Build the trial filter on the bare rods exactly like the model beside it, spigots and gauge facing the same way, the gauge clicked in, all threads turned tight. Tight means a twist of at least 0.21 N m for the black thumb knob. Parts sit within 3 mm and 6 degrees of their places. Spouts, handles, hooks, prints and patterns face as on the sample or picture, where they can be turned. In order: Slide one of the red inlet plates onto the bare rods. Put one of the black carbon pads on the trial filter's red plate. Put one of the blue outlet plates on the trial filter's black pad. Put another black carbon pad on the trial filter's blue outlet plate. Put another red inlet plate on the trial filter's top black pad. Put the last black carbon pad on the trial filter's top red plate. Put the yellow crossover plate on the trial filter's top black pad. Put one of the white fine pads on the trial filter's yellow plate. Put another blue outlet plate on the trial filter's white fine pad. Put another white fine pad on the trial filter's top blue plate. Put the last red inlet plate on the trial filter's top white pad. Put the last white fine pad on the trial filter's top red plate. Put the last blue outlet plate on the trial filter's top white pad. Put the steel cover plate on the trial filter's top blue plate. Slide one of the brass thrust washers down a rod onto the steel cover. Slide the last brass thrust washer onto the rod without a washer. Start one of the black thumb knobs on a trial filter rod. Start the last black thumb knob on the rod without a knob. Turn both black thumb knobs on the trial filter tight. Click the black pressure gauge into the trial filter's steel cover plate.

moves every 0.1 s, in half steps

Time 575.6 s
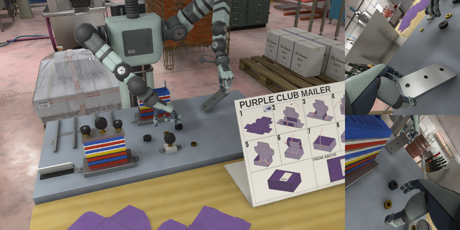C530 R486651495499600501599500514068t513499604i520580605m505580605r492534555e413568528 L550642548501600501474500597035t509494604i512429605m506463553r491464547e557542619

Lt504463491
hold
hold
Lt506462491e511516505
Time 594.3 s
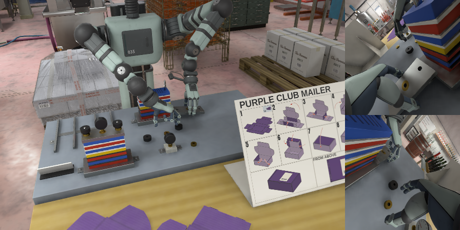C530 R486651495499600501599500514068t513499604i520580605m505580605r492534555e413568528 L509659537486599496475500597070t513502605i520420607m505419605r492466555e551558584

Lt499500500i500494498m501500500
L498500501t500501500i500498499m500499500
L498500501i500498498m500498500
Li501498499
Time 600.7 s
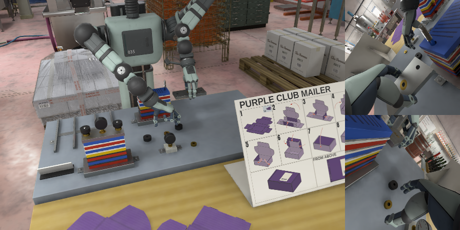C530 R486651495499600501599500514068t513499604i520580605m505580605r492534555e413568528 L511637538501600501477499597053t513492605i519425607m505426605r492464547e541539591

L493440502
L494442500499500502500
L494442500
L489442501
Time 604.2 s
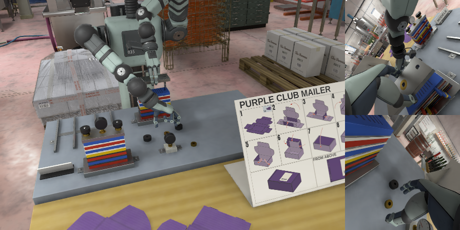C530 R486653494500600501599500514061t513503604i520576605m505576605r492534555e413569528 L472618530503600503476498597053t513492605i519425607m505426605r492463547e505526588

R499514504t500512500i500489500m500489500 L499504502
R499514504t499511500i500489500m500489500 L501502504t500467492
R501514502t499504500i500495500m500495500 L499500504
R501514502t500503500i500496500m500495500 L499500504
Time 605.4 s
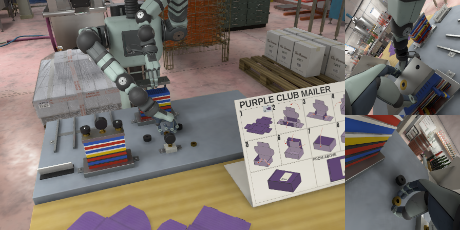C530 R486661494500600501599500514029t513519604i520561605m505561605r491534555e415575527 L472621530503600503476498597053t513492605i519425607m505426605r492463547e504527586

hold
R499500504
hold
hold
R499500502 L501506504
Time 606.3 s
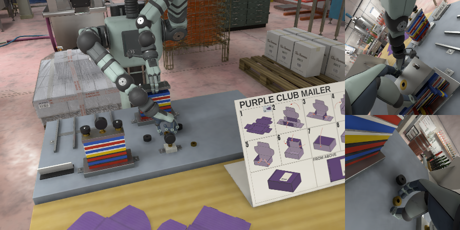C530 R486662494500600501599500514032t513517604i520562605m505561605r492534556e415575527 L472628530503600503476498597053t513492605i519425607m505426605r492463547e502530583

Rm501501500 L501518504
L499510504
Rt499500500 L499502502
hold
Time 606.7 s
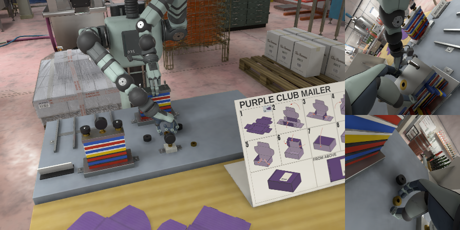C530 R486662494500600501599500514033t513517604i520562605m506562605r492534556e415575527 L472631530503600503476498597053t513492605i519426607m505426605r492463547e501531581

Rt499500501m500501501
hold
Rm499501501
Rt500502500i500499500m499499500 L501500502t500475496i500507501m500518497
Rt500505500i500496500m500495500 Lt500491499i500502500m500506499
Rt500506500 Lt500501500i500499500m500499500
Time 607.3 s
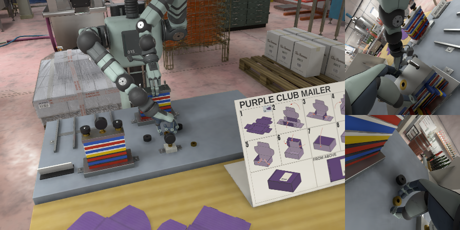C530 R486662494500600501599500514030t513518605i520561605m505561605r492534556e415575527 L472631530503600503476498597054t513492605i519425607m505426605r492463547e501531580

Rt500506500i500496501m500495500 L499498502500502500500
Rt500507499i500496500m500494499 Li500499500
Rt500507499i500495500m500494500 Lt500499500m500499500
Ri500494500m500495500 Lt500502500i500497500m500497500
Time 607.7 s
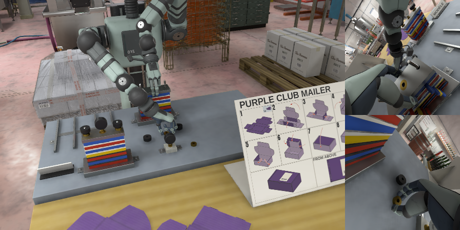C530 R486662494499600501599501514019t513523605i520556605m505554605r492534556e415575527 L472631530503600503477498597058t513494605i519424607m505424605r492463547e502531580

Rt500505500i500495500m500495500 Lt500506499i500493499m500494500r500501502
Rt500501500i500499500m500499500 Lt500508499i501491498r500502505
Rt500506498i500498499m500498499r500500499 Lt500505500i501493498m500498500r500502505
Rt501509497i499497498m500497498r500500497 Lm500502500r500502505
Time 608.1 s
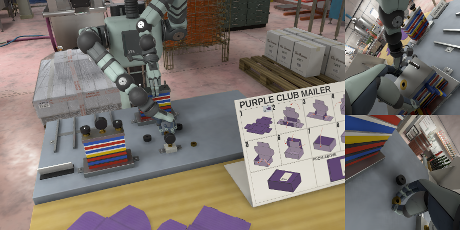C530 R486662494499600501599500514017t513523605i520553606m506552606r492534555e415575527 L472631530503600503477498597071t513501604i520415605m505419605r492465551e502531581

Lt500499501r500501504
Rt501509498i499495499m499495499 Lt500499500
Rr500500498 Lt500499500i500501501
Rr500500498 Li500502501
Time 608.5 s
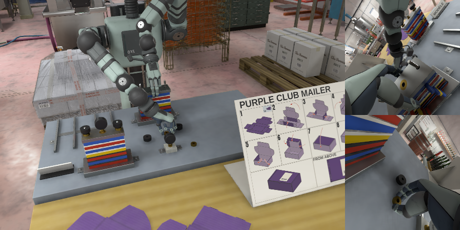C530 R486662494500600501599500514015t513525604i520553605m505551605r492534552e415575527 L472631530503600503477498597070t512500604i520413605m505421605r492466555e502531581

L501498502i500503500
Rr500500498 L501496502i500503500
L499494502i500502500
L499490502i500502500
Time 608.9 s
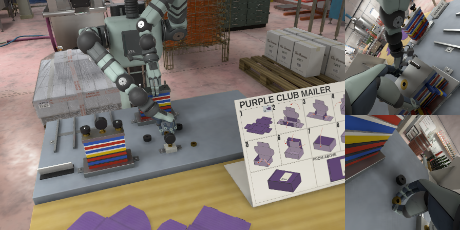C530 R486662494500600501599500514015t513524605i520553605m505551606r492534550e415575527 L472630530503600503477498597068t512500604i520417605m505421605r492466555e502531581

Rr500501498 L499472502i500503500
L499450502i500503500
L505424497500502500500i500502500
R499498502 L515412484500510500500
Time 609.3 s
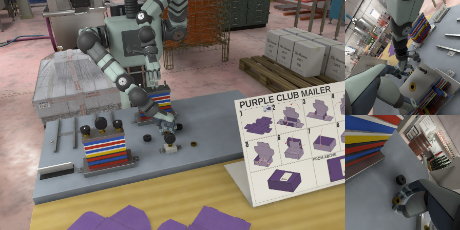C530 R486662494500600501599500514015t513524605i520553606m505551606r492535548e415575527 L473620529503600503477498597067t512500604i520421606m505421605r492466555e505526587

R499486502t500509498r500501499 L537438452501524502500e571502514
R501470502 L559470419501538502500
R502454501 L572492404499546502500
R499442502 L575498401498548501500
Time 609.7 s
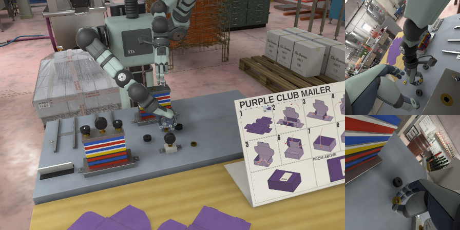C530 R486656494500600501599500514015t512524605i520553606m505551606r492536547e414571528 L484611513502600503503497600067t512500604i520421606m505421605r492466555e521530588

R499432504 L572498404498548501500
R499422504 L572498404498548501500
R497416503 L572498404498548501500
R497414503 L569502406498546501500
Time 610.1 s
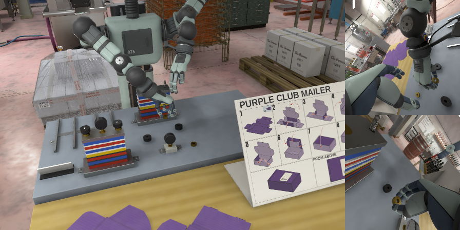C530 R486640494500600500599500514015t512524605i520553606m505551606r492536547e412561531 L499611491500600502538498592067t512500604i520421606m505421605r492466555e530542579

R499414504 L561522414496542499500
R497416503 L550544427496534499500
R487420515500496500500 L531570457498522499500
R474430532500492500500 L513592485
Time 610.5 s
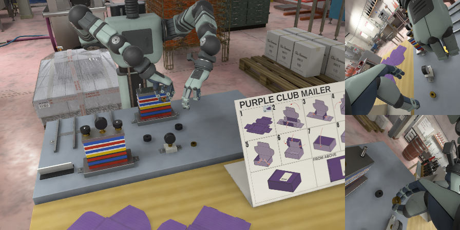C530 R485622495500600501599500515015t512524605i520553606m505551606r492536547e409551535 L510621475500600501561499580067t512500604i520421606m505421605r492466555e528560565

R461450549500486500500 L502600499
R450474558500484500500e450472515 L499596502
R444492563502482501500e444478513 L499588502
R444502563502480501500 L498572501
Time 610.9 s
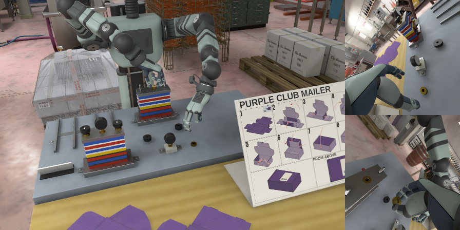C530 R475614507500600501596500527015t512524605i520553606m505551606r492536547e397542540 L511643475500600501561499579067t512500604i520421606m505421605r492466555e529571562

R447506561500482500500 L498552501
R452506559500484500500 L499532504
R458504552500486500500 L501514504
R464502544500488500500
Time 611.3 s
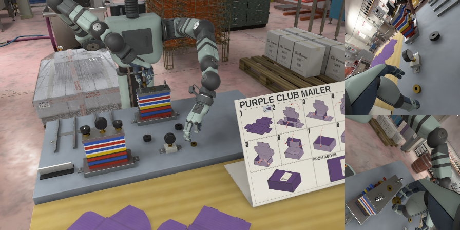C530 R464616520500600500592500538015t512524605i520553606m505551606r492536547e387538544 L511651475500600501561500579067t512500604i520421606m505421605r492466555e529576560

R474502532500490500500
R484502520502494501500
R490500512
hold
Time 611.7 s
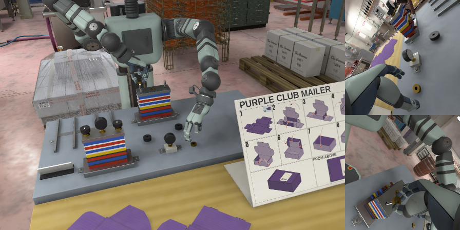C530 R460616524500600501590499543015t512524605i520553606m505551606r492536547e384537546 L511651475500600501561500580067t512500604i520421606m505421605r492466555e529576560

hold
hold
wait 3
R501500502498498499500 L499508504t500497500i500502500m500503500
R501502502496498499500 L497518503t500493500i500506500m500506500
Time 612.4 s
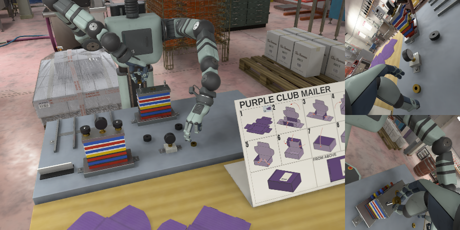C530 R460616524500600501590500543015t512524605i520553606m505551606r492536547e384537546 L511652475500600501561500580066t513500604i520421606m505422605r492466555e529577560

R501502502496500499500 L498522501498502499500t500490500i500509500m500509500
R499500502496500499500 L499522502t500489500i500510500m500511500
R499504502 L499522504t500489500i500511500m500511500
R499508504 L499522504t500498500i500501500m500501500
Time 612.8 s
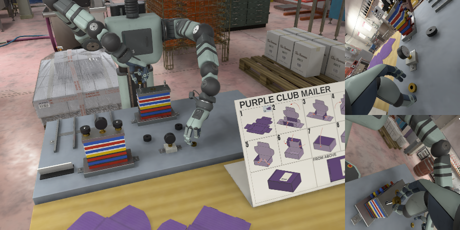C530 R460617524501600498590500544015t512524605i520553606m505551606r492536547e384537547 L510657475500600500561500579042t513488605i520433606m505434605r492466555e528580560

R499508504 L499518504t500494499i500503499m500503499r500500499
R499506502 L499512502t500501500i500502500m500503500r500500501
R499506502 L499508502t500497500i500505500
R499506502 L499506504t500497500i500502500m500502500r500500501
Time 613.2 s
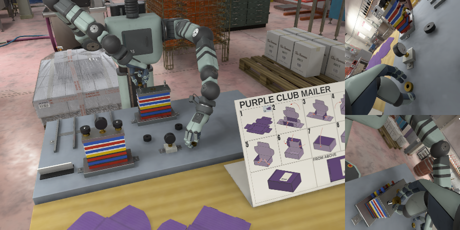C530 R460619524501600499590500544015t512524605i520553606m505551606r492536547e384537546 L510661474500600500561500579036t513485604i520436605m505437605r492466555e528583559

L499502504t500499500
L499500504t500499500i500501500m500501500
Lt500496500i500503500m500503500r500500499
Lt500499500i501500500m500501500r500500499
Li501500500m500499500r499500500
Lt500502500i500499500r500500501
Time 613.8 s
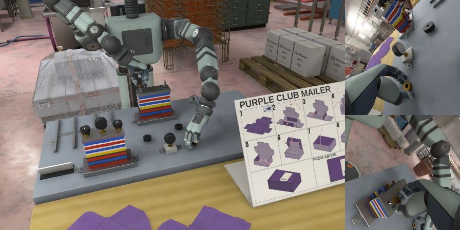C530 R460619524501600499590500544015t512524605i520553606m505551606r492536547e385537546 L510661475500600500561500579031t513482604i520438605m505439605r492466555e528584559

R499502502 Lt500499500i500502500m500502500
R499510502 Lt500496500i500505500m500505500
R499520504 Li500505500
R499524504 Lt500496500i500505500m500505500
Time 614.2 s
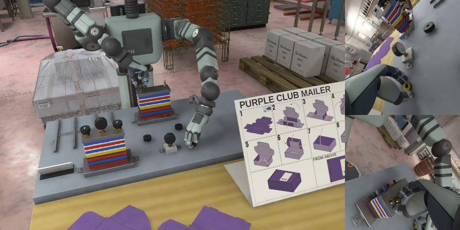C530 R460622525501600499590500544015t512524605i520553606m505551606r492536547e385538545 L510661475500600500561500579025t513480604i520442605m505442605r492466556e528584559

R499522502 Lt500496500i500505500m500505500
R501514502 Lt500496500i500505500m500505500
R501508502 Lt500496500i500505500m500505500
R499502502 Lt500501500i500505500m501500500
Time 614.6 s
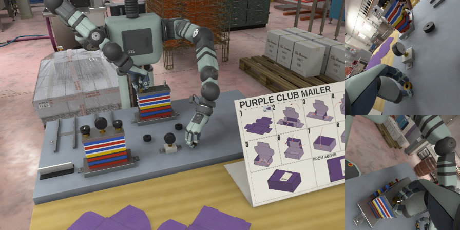C530 R460626525501600499590500544015t512524605i520553606m505551606r492536547e386539543 L510661475500600500561500579017t513477605i520447605m505447606r492466556e528583559

Lt500499500i499501500m500501500
Lt500494498i499502499m500503498r500500499
Lt501491498m500504498r500500497
Lt500494499i500501499m500502499
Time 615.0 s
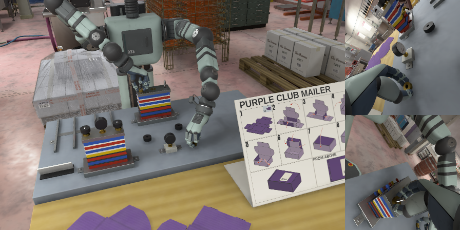C530 R460626525501600499590500544015t512524605i520553606m505551606r492536547e386539543 L510661475500600500561500579016t513477604i520448605m505448605r492466555e528584559

Li500502499m500502499
Lt500494499m500503499r500500498
Lr500500498
Rt500506498i499497499m500497498 L499496502r500500498
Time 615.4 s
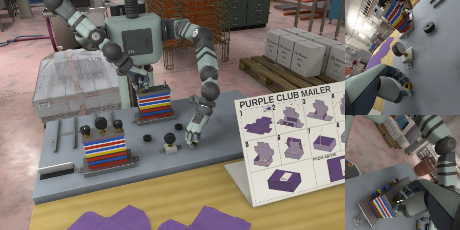C530 R460626525501600499590500544015t512524605i520553606m505551606r492536547e386539543 L510661475500600500561500579016t513476605i520448605m506447605r492466552e528583559

Rt500502500i500499500m500499500 L499476504
Rt500499500i500501500m500501500 L499452504
L501430504r500499499
Ri500501500m500501500 L501414504
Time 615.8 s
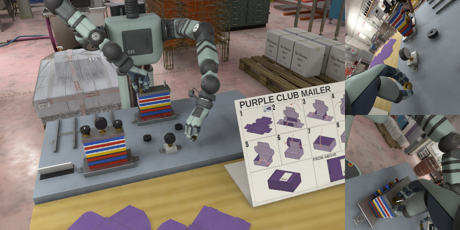C530 R460626525501600499590500544018t512523605i520554606m505552606r492536547e386539543 L510652475500600500561500579016t513476605i520448605m506447605r492466551e529577560

R499498502t500499500i500501500m500501500 L498402506
R499496502t500497500i500503500m500503500 L496394507
R499494502t500494500i500506500m500508500r500499502 L496390507500502500500
R499490502t500492500i500509500m500511500r500499504 L495392511500504500500
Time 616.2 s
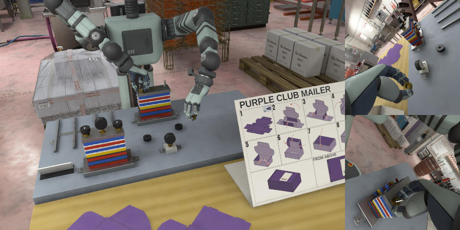C530 R460625525501600499590500544024t512520605i520557606m505556606r492535548e386539544 L510630475500600500562500579016t513476605i520448605m506447605r492465550e528563564

R499476502t501490500i500510500m500512500r500499505 L487406532500512500500e507454525
R500458500t501494499m500508499r500499505 L475426557500522500500
R504446478r500499504 L467458578500530500500
R510446451500502500500t500499500 L461488591500536500500
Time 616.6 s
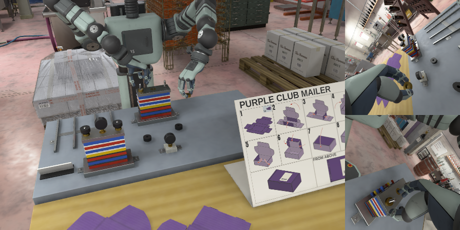C530 R461617522501600498590500544042t513512604i520567606m505567605r492534554e385537546 L505614486501600499573500568016t513476605i520448605m506447605r492465550e532550573

R514474423502504501500r500500502 L459504592502538501500
R517508405 L459508590502538501500t501493498r500499499
R513542412502502501500 L460508588502538501500t501492498i499503500m499504499
R511566432 L459504590502538501500r500499498
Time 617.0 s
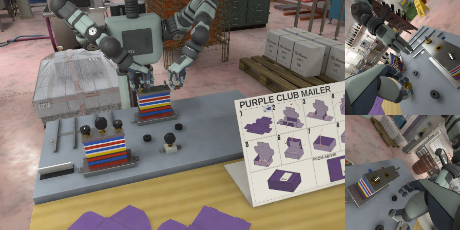C530 R464618503500600500591500542043t513511605i520567606m505567605r492534555e393544538 L496615506500600499590500544016t513476604i520448605m505447605r492465549e537543582

R509578446500502500500 L458502594500538500500i499504499m500505498
R507580454 L459502592500536500500
R507578456498502499500 L464502579500530500500
R506578458 L471502564502526501500e506496514
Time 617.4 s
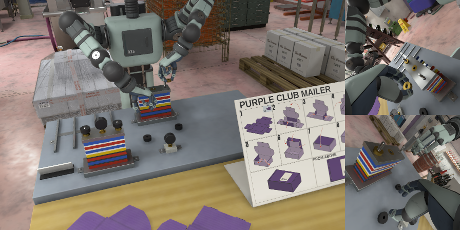C530 R466636492500600501591500541043t513511605i520567606m505567605r492534556e401559530 L488615526500600499598500519015t513476604i520448605m506448605r492464548e539538590

R504566464500502500500 L478502546502520501500
R505554470 L485502529500512500500
R504536480 L494500515500506500500
R503522490 L498498508
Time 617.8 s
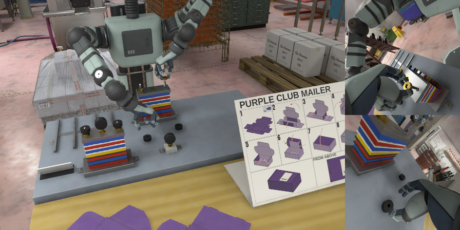C530 R467648485500600501592500540043t513511605i520567606m505567605r492534556e406571526 L485616533500600500600500508015t513476604i520448605m506448605r492464548e539538592

R501508498
hold
R498498501
R498498501
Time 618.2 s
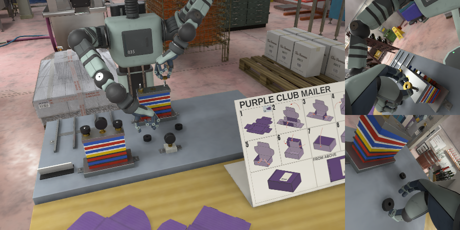C530 R467650484500600501592500540043t513511605i520567606m505567605r492534556e407573526 L485616533500600500600500508015t513476604i520448605m506448605r492464548e540538592

Lt499492498m499504499
hold
hold
hold
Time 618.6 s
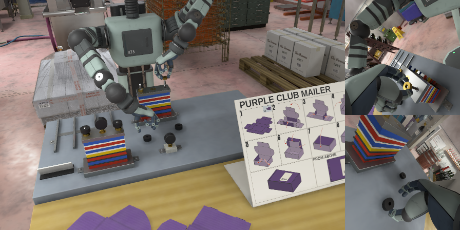C530 R467650484500600501592500540043t513511605i520567606m505567605r492534556e407573526 L485616533500600500600500508015t512476604i520448605m505447606r492464548e540538592

hold
L498500501
hold
hold
hold
